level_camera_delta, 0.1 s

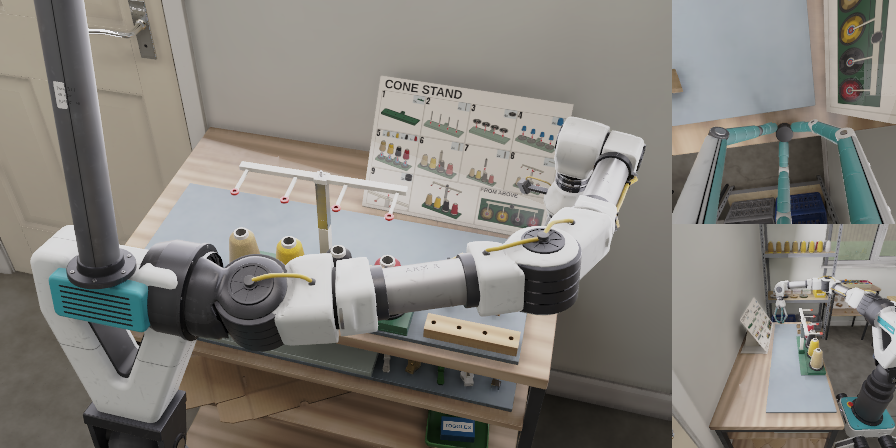R 386 1088 1057, 0 100 0, 83 0 56, 22, tips 0 -18 200, 16 9 200, -14 8 200. Base. Camera 1103, -3 68 74, 100 4 0

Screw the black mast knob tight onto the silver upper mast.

R499495500500500500484t500511496i486492495m512493495
